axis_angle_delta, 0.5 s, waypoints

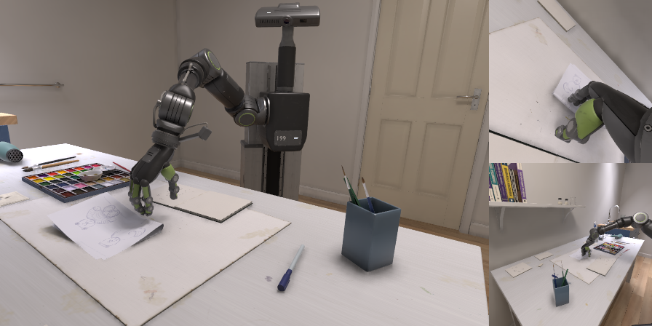R 521 -435 52, -16 18 -97, 57 -79 -24, 57, tips 16 13 113, 24 84 113, 6 89 114, -11 88 111, -28 87 96. Camera 1197 -370 317, -95 18 -25, 18 98 2

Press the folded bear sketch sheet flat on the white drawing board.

position: 1.3 1.7 0.0; rotation: 0.27 0.95 0.15 0.5; gripper: 5.7; thumb: 0.0 0.0 0.0; index: 0.0 0.3 -0.1; middle: 0.0 0.0 0.0; ring: 0.0 0.0 0.0; little: 0.0 0.1 0.0
